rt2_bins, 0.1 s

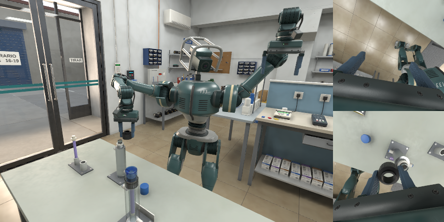R 481 -232 252, 0 0 -100, 35 -94 0, 46. L 273 396 570, 0 0 -100, 0 -100 0, 110. Base. Camera 1137 246 593, -89 -37 -26, -39 92 2

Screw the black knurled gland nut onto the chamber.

0 128 117 126 128 128 128 165 128 128 128 128 128 128 0 128 128 128
